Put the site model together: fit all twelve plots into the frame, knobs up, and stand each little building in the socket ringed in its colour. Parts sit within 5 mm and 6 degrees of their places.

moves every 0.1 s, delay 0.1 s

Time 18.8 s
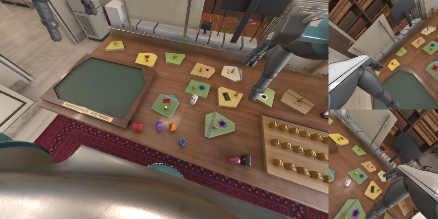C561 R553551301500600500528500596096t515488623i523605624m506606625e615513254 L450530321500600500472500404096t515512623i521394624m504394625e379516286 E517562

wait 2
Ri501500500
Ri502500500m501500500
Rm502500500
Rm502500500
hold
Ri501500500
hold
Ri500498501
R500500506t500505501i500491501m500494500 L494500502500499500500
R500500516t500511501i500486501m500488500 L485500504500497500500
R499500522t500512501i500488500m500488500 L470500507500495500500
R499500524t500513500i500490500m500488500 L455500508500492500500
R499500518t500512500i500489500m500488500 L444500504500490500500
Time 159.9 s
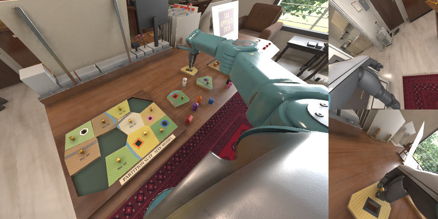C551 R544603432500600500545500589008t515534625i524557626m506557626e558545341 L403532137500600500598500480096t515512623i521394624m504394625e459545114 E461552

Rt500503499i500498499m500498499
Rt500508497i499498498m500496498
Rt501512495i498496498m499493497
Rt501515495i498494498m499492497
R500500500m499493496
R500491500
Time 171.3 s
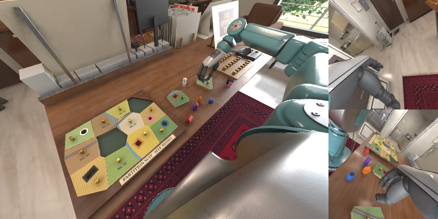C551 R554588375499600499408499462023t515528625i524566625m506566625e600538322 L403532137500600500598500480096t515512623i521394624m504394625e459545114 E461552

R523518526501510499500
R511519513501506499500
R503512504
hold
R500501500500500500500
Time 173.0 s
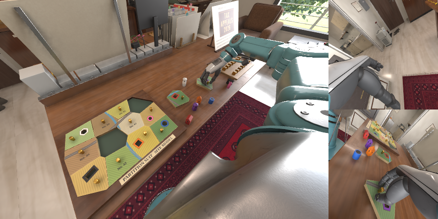C551 R563603384500600500403500474023t515528625i524566625m506566625e595542326 L403532137500600500598500480096t515512623i521394624m504394625e459545114 E461552

Rt500505500i500496500m500495500
Rt500503500i500496500m500495500
Rt500503500i500496500m500495500
Rt500504500i500496500m500495500
Rt500504500i500496500m500495500
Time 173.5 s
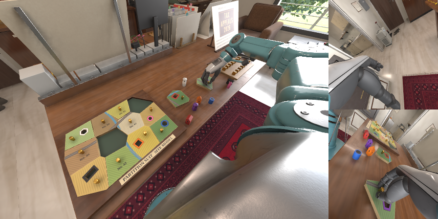C551 R563603384500600500403500474010t515534624i524559625m506558625e595542326 L403532137500600500598500480096t515512623i521394624m504394625e459545114 E461552

Rt500499500i500496500m500500499
Ri500496500m500501499
Ri500495500
Rt500506498i499499499m500496499
Rt501511497i499498498m500494498
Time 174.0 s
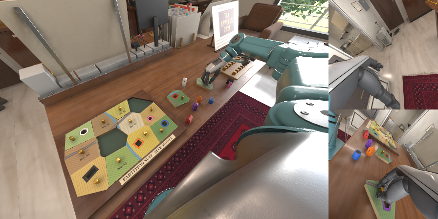C551 R563603384500600500403500474008t515533624i524554626m506557625e595542326 L403532137500600500598500480096t515512623i521394624m504394625e459545114 E461552

R500495500t501508498i499499499m500496499
R500485500t501508498i499498499
R495473498500497500500t501508498i499496499m499495498
R485462493500493500500t500509498
R471465487500487500500t500510497i499495498m500494497
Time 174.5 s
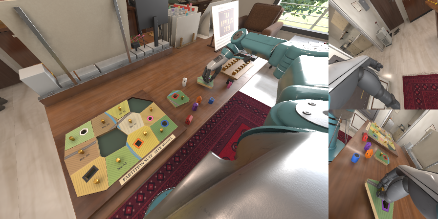C551 R562597384500600500404500473005t515536624i524555625m506556625e596541325 L403532137500600500598500480096t515512623i521394624m504394625e459545114 E461552

R458478481500482500500t500511497m500493497
R450490478500478500500t501512496i499494498
R449497477500476500500i499495498
R450499477499475501500
R451500477499475501500e473501517
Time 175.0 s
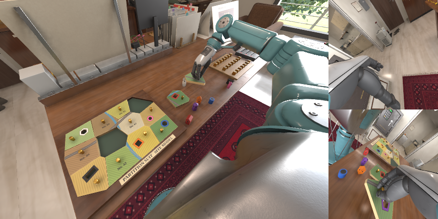C551 R540586373501600501418501442004t515536624i524554625m506556625e591540329 L403532137500600500598500480096t515512623i521394624m504394625e459545114 E461552

R452500478500474500500
R453500479500473500500
R452500478500473500500
R452500478500474501500
R452500478500474501500
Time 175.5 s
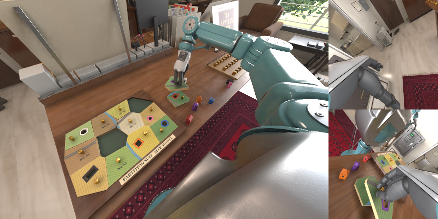C551 R515586361500600500455501411004t515536624i524555625m506556625e573542338 L403532136500600500598500480096t515512623i521394624m504394625e459545114 E461552

R452500478499474500500e449499510
R451500478500475500500
R450499477500476500500
R450504477500478500500t500512496m499492496
R452510478500481501500
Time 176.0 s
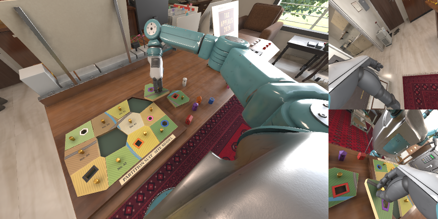C551 R489586349500600500501500400004t515536624i524555625m506556625e546543342 L403532137500600500598500480096t515512623i521394624m504394625e459545114 E461552

R463516483500485501500
R478519490501490500500
R491515496501495500500e488503496
R498507499e496499500
hold
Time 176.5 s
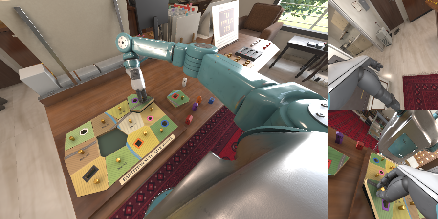C551 R472594341500600500526500403003t515537624i524555625m505555625e527546338 L403532137500600500598500480096t515512623i521394624m504394625e459545114 E461552

hold
hold
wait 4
R500500500499500502500
R500500500498499504500
R501501500498498505500
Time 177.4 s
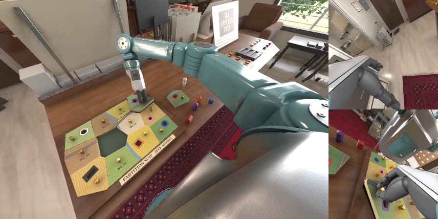C551 R472594341499600500526500403003t515537624i524555625m505555625e527546338 L403532137500600500598500480096t515512623i521394624m504394625e459545114 E461552

R501502501498498505500
R501502501499499504500
R500503500499500503500t499512496i499496498
R500505500
R500506500500500500500
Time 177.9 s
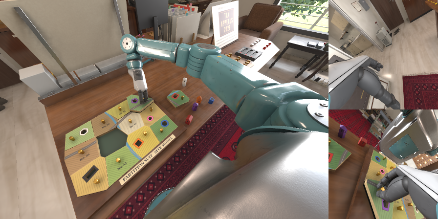C551 R472595341491600497528499404003t515537624i524555625m505555625e530547339 L403532137500600500598500480096t515512623i521394624m504394625e459545114 E461552

R500505500
R500505500
R500504500
R500504501
R499503501
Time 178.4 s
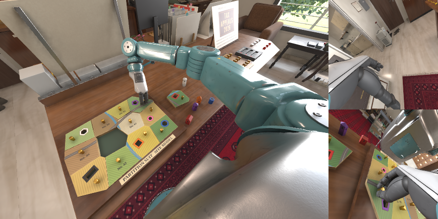C551 R472598341491600497528499404003t515537624i524554624m505555625e530548339 L403532137500600500598500480096t515512623i521394624m504394625e459545114 E461552

hold
hold
R500500500
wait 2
Rt499506498i499498500m500496498
Rt501500500i500499500m500499500
Rt500499500i500501500m500501500
Rt500499500i500502500m500502500
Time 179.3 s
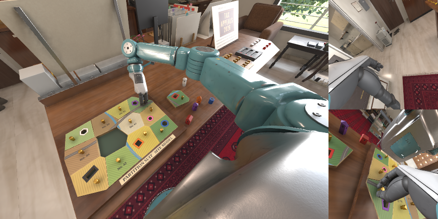C551 R472599342491600497528499404005t515535624i524555625m505556625e529549339 L403532137500600500598500480096t515512623i521394624m504394625e459545114 E461552

Rt500498500i500503500m500502500
Rt500497500i500503500m500503500
Rt500493500i500508500m500509500
Rm501508500
hold
Rt500499500
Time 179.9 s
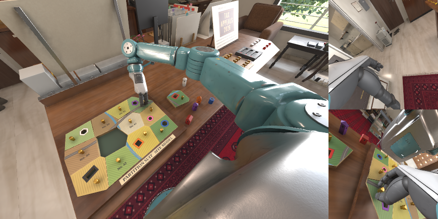C551 R472599342491600497528499404020t515529624i524563625m506564625e529549338 L403532137500600500598500480096t515512623i521394624m504394625e459545114 E461552

Ri499501500
hold
R500494500
R500484500
R511475503500497499500
R529473506501492499500e521477507
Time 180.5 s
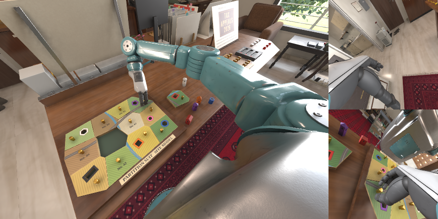C551 R472597342491600497528499404023t515528624i523565625m506566625e529548339 L403532137500600500598500480096t515512623i521394624m504394625e459545114 E461552

R546479509501487498500e533470508
R556489511501484497500e538470506
R559498512501483497500e539472503
R560500512501482497500e539479500
R560503512501482497500e539487497
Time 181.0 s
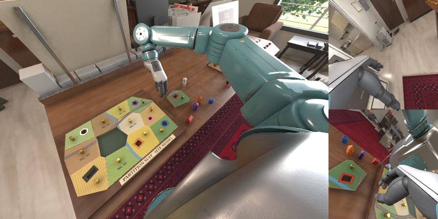C551 R496587347495600498549501413023t515528624i523566625m506566625e546534342 L403532136500600500598500480096t515512623i521394624m504394625e459545114 E461552

R558509511502484497500e539492495
R546515509502487497500e529500496
R527520506501492498500e515505498
R512517503500496499500
R504508501
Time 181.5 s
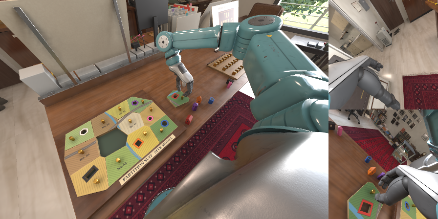C551 R521593352499600500569500428023t515528624i523566625m506566625e563531340 L403532137500600500598500480096t515512623i521394624m504394625e459545114 E461552

R500502500
hold
hold
hold
R500507500
R500514500
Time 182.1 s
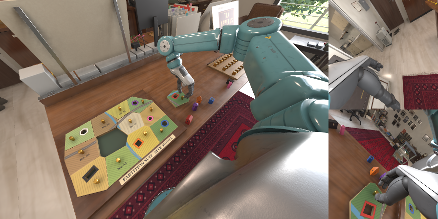C551 R522595353500600500570500429023t515528624i523566625m506566625e564532340 L403532137500600500598500480096t515512623i521394624m504394625e459545114 E461552

R499518500
R499516500
R500510500
hold
hold
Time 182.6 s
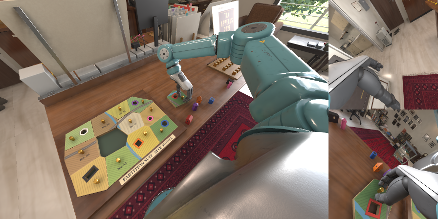C551 R522603353500600500570500429023t515528624i523566625m506566625e562535341 L403532137500600500598500480096t515512623i521394624m504394625e459545114 E461552

Rt500503500i500499500m500497500
Rt500505500i500497500m500495500
Rt500505500i500497500m500495500
Rt500505500i500496500m500495500
Rt500505500i500496500m500495500
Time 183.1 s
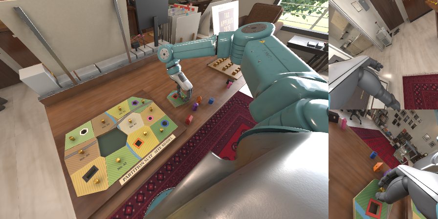C551 R522603353500600500570500429015t515532624i523563625m506561625e562535341 L403532137500600500598500480096t515512623i521394624m504394625e459545114 E461552

Rt500505500i500496500m500495500
Rt500501500i500496501m500495500
Ri500496500m500499499
Ri500495500m500500499
Ri500494500
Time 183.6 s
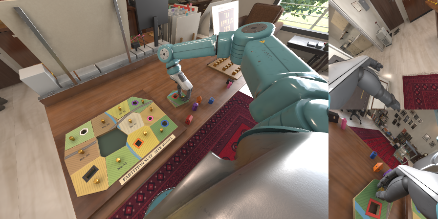C551 R522603353500600500570500429008t515534625i524557626m506557626e562535341 L403532137500600500598500480096t515512623i521394624m504394625e459545114 E461552

Rt500503499i500499499
Rt501508498i499498499m500496499
Rt501513496i499497498m500494498
Rt501511497m500495498
R500499500i499495498m499495498
R500490500
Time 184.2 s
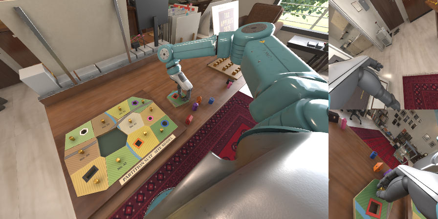C551 R522603353500600500570500429005t515536624i524555625m507556625e562535341 L403532137500600500598500480096t515512623i521394624m504394625e459545114 E461552

R498478499t501510497
R491467492500505500500m500494498
R481462484500511500500t501511496i499495498m500494497e494483500
R469471475500516500500t501513496i499494498
R460484467500519500500m500494497
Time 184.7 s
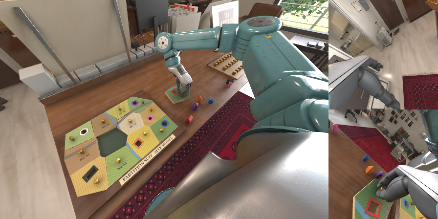C551 R518590349500600500565500424004t515536624i524555625m506556625e562530340 L403532137500600500598500480096t515512623i521394624m504394625e459545114 E461552

R457495464499522500500
R457499464499524500500e482499502
R457500465499526500500e484497501
R458500465500527500500e485499501
R459500465500527501500e489498500
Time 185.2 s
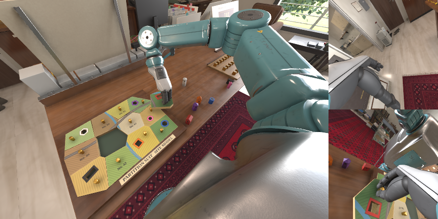C551 R496586331501600501529500404004t515537624i524554625m506556625e553528341 L403532137500600500598500480096t515512623i521394624m504394625e459545114 E461552

R459500466499527501500e488498500
R459500467499527501500e487498500
R459501466500527501500e486495499
R458500466500527501500e483493498
R458500465500526502500e479491497
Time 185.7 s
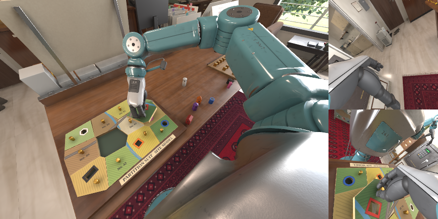C551 R475586312501600500480501402004t515537624i524554625m506556625e545526341 L403532137500600500598500480096t515512623i521394624m504394625e459545114 E461552

R457501464500525502500e474488495
R456501464500524501500e467483491
R457506465500521501500e463483488
R461513468500518501500e462487486
R473518479500513502500e471492488
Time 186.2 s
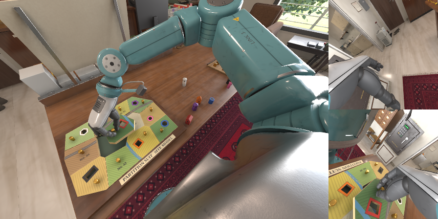C551 R452587293501600501440501420004t515537624i524554625m506556625e528519337 L403532137500600500598500480096t515512623i521394624m504394625e459545114 E461552

R487519490500508502500e483498493
R496513497e494501498
hold
R499500500
R500500500500500500500
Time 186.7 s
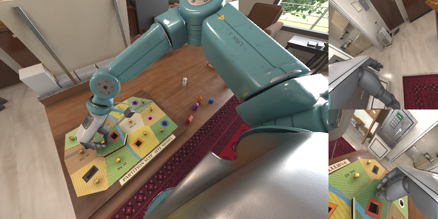C551 R445594287500600500430500429004t515537624i524554625m506556625e520517333 L403532137500600500598500480096t515512623i521394624m504394625e459545114 E461552

hold
R500501500501499500500
R501502499503499500500
R501504499
R500505500501499501500
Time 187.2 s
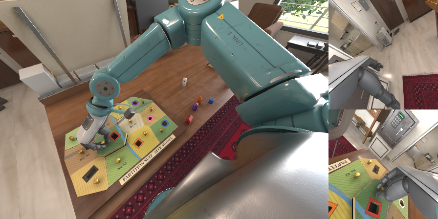C551 R445595287500600503430502428004t515537624i524554625m506556625e519517333 L403532137500600500598500480096t515512623i521394624m504394625e459545114 E461552

R500505500
R500505500500500500500
R500505500
R500505500
R500505500
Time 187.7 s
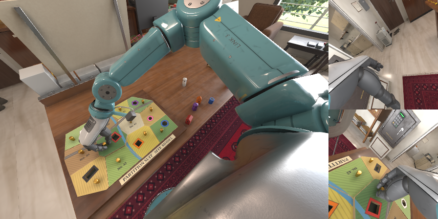C551 R445598287499600503431501428004t515537624i524554625m506556625e518518333 L403532137500600500598500480096t515512623i521394624m504394625e459545114 E461552

R500504500
R499502500
hold
Ri498494497
hold
Rt501509497i498495498m500495498
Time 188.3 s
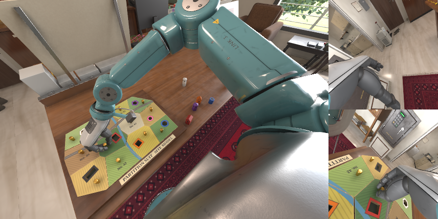C551 R445599287499600503431501428004t515537624i524554625m506556625e518519333 L403532137500600500598500480096t515512623i521394624m504394625e459545114 E461552

Rt500503499i500498500m500498499
Rt500499500i501500500m500501500
Rt500499500i500501500m500501500
Rt500499500i500502500m500502500
Rt500498500i500503500m500502500
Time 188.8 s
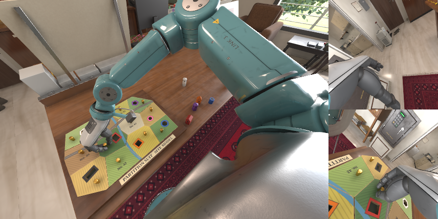C551 R445599287499600503431501428007t515535625i525556625m506557626e518519333 L403532137500600500598500480096t515512623i521394624m504394625e459545114 E461552

Rt500495500i500507500m500506500
Rt500490500i499512500m500511500
Rt500491500i499511500m500510500
hold
hold
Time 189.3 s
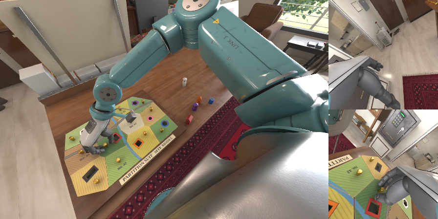C551 R445599287499600503431501428027t515526625i524568625m506568626e518519333 L403532137500600500598500480096t515512623i521394624m504394625e459545114 E461552

hold
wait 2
R500498500
R500491500
R502481502
R510472511500502500500e520484503
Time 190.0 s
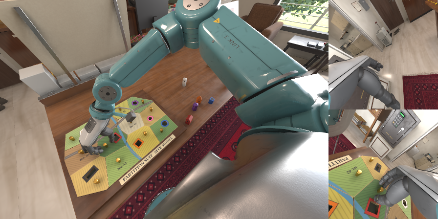C551 R445598287499600503431501428031t515524625i524570625m506570626e518518333 L403532137500600500598500480096t515512623i521394624m504394625e459545114 E461552

R520469523500504500500e535483507
R531478535500507500500e547492511
R538490544499509499500e555500512
R541497547499509499500e557505510
R541499547500510500500e556509505
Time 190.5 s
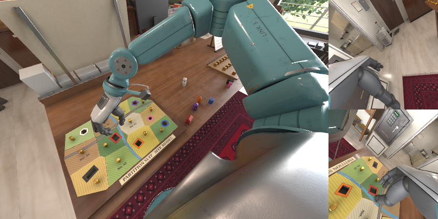C551 R457586301499600503424501435031t515524625i524570625m506570626e538513337 L403532137500600500598500480096t515512623i521394624m504394625e459545114 E461552

R541501547500511499500e554512502
R540501547500512499500e551513498
R540501546500512499500e550518494
R540500546500513500500
R540500547499513500500
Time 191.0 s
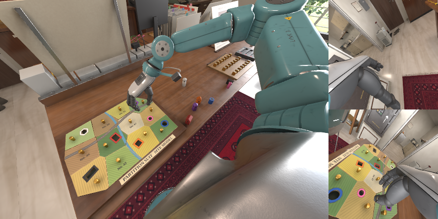C551 R478586326500600502412501452031t515524625i524570625m506570626e568520338 L403533137500600500598500480096t515512623i521394624m504394625e459545114 E461552

R540500547500513499500
R540500546500512499500
R539500547500512499500e524508489
R540500547500512499500e518506490
R540500547500511500500e515507491
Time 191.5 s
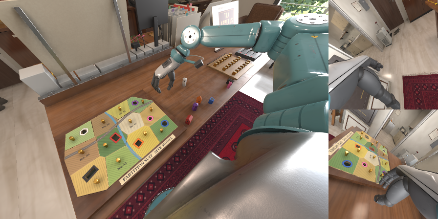C551 R500586352500600501403500474031t515524625i524570625m506570626e587529331 L403532137500600500598500480096t515512623i521394624m504394625e459545114 E461552

R541500547500511500500e511506494
R540501547500510499500
R538503545500508499500
R534507541500507500500
R524512528501505500500
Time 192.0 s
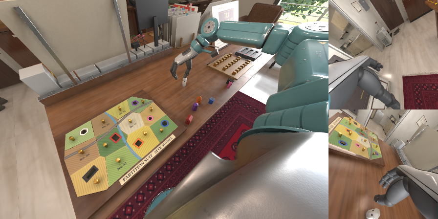C551 R521586377500600500400500492031t515524625i524570625m506570626e591531329 L403532137500600500598500480096t515512623i521394624m504394625e459545114 E461552

R512515514501503499500
R504511505
hold
hold
hold
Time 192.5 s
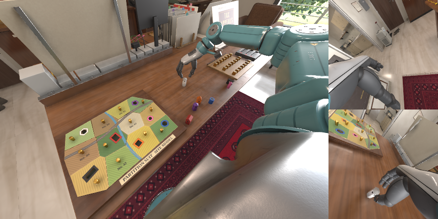C551 R528591385500600500400500497031t515524625i524570625m506570626e590533330 L403532137500600500598500480096t515512623i521394624m504394625e459545114 E461552

hold
R500505500
R500511500
R499516501
R499518500
R499516500
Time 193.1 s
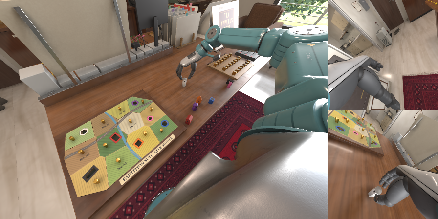C551 R528595385500600500400500497031t515524625i524570625m506570626e589534330 L403532137500600500598500480096t515512623i521394624m504394625e459545114 E461552

R500513500
R500508500
hold
R500500500
hold
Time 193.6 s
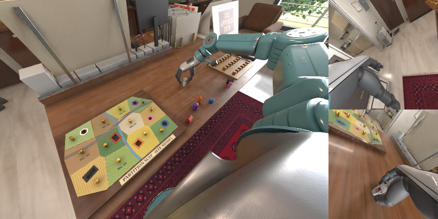C551 R527601385500600500400500497031t515524625i524570625m506570626e588535331 L403532137500600500598500480096t515512623i521394624m504394625e459545114 E461552

Rt500504500i500497500m500497500
Rt500506500i500495500m500494500
Rt500506500i500495500
Rt500505500i500495500m500494500
Rt500505500i500495500m500494500
Rt500505500i500495500m500494500
Rt500500499i500499500m500494500
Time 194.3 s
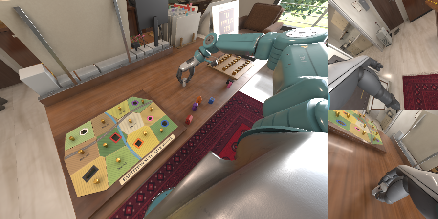C551 R527601385500600500400500497016t515531625i524563626m506561626e588535331 L403532137500600500598500480096t515512623i521394624m504394625e459545114 E461552

Rt500500499m500494499
Rt500506499i500497499m500498499
Rt501513497i499494498m500498498
R500498500t501515496i499493498m500497498
R500489500
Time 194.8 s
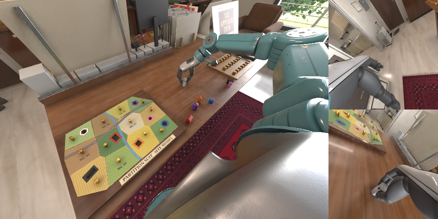C551 R527601385500600500400500497012t515533625i524562626m507557625e588535331 L403532137500600500598500480096t515512623i521394624m504394625e459545114 E461552

R498477499i499492498m499496498
R490463493500499501500
R479456485m499495498
R463465474499498500500t502512496
R450479464t503513496i498491497e492490505
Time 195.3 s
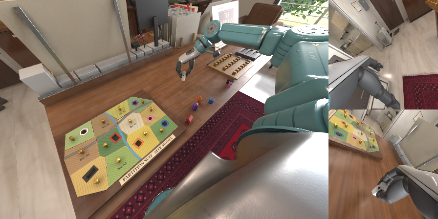C551 R523587382499600500400499496011t514534624i525562626m506557625e590532330 L403532137500600500598500480096t515512623i521394624m504394625e459545114 E461552

R443491460499498500500t503515496i498490497m500495498e487488507
R443497459499497501500t503516495m500495497e482488509
R443500459499497501500e475488512
R443501459499497501500e471487512
R443500459499497501500i497489496m500495498e465486512
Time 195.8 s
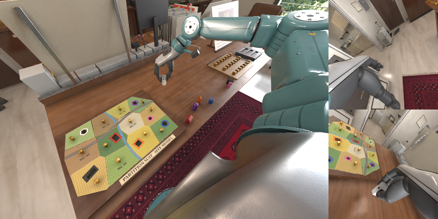C551 R494581361500600499400500492010t515534624i525562626m506556624e581526334 L403532137500600500598500480096t515512623i521394624m504394625e459545114 E461552

R443500459499497501500e457485512
R442500459499497501500e452486510
R442500459499497501500e450487507
R443500459499497501500e445487503
R443500459499497501500e442486498
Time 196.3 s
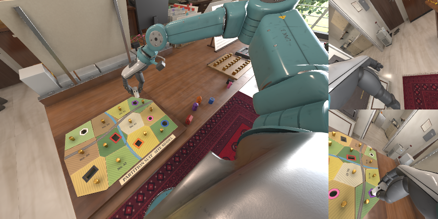C551 R464581338500600498401499487010t515534624i524562626m506556625e558518339 L403532137500600500598500480096t515512623i521394624m504394625e459545114 E461552

R442500459499497502500e441490494
R442500459499497502500e441492489
R442500460499497501500e439496484
R443501460
R448511463500499501500
